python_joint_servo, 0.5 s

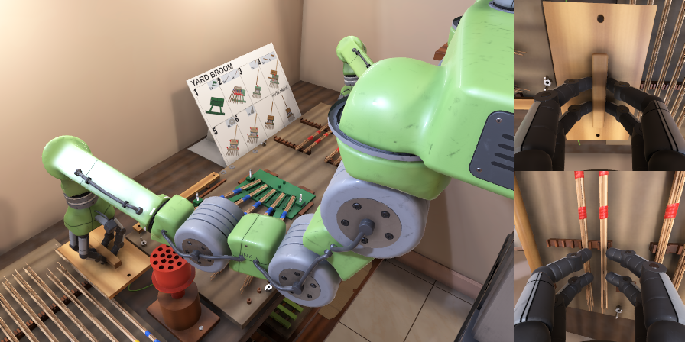R joints 39 23 61 14 44 -138 11, 449 -540 68, -23 1 -97, 97 1 -23, 17, tips 18 -16 147, 18 17 147, -18 16 146, -18 -16 147. L joints 14 26 45 39 125 141 21, 611 329 94, 0 0 -100, 0 100 0, 12, tips 18 13 146, 18 -14 146, -18 -14 146, -18 13 146. Torso joints 663. Base. Camera -34 554 748, 52 -61 -60, -77 -64 -2
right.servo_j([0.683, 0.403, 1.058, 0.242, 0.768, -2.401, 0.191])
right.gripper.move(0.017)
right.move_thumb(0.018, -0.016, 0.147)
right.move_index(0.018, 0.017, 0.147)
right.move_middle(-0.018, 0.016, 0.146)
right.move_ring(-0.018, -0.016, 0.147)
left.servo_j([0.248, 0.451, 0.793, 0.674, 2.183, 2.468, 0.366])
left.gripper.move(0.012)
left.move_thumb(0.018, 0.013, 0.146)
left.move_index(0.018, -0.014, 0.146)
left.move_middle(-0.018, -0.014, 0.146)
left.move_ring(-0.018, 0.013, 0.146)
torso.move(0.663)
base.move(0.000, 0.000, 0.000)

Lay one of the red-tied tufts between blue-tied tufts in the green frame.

right.servo_j([0.683, 0.404, 1.036, 0.259, 0.745, -2.377, 0.172])
right.move_index(0.018, 0.016, 0.147)
left.servo_j([0.247, 0.452, 0.793, 0.673, 2.181, 2.469, 0.365])
left.gripper.move(0.000)
left.move_thumb(0.018, -0.008, 0.136)
left.move_index(0.017, 0.016, 0.130)
left.move_middle(-0.019, 0.015, 0.130)
left.move_ring(-0.019, -0.018, 0.128)
